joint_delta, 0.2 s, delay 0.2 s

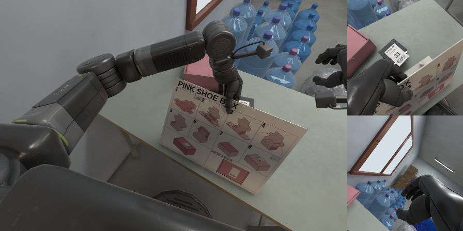R joints 67 73 -69 134 11 -56 78, 496 -248 376, 67 6 -74, 74 7 67, 31, tips 15 24 124, 21 69 125, 4 70 126, -12 70 122, -27 72 109. L joints 70 16 -68 90 77 -84 56, 412 -65 241, -57 -19 -80, -79 39 47, 13, tips 16 -31 124, 21 -59 126, 4 -60 126, -12 -61 122, -27 -63 109. Torso joints 368. Base. Head 17 56. Camera 61 19 668, 53 17 -83, 29 -96 0

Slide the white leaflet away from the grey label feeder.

Rt500501500i500499500m500500500r500500500l500500500 L500500500501500500500489t500494500i500502499m500508500r500508500l500508500 B500500500
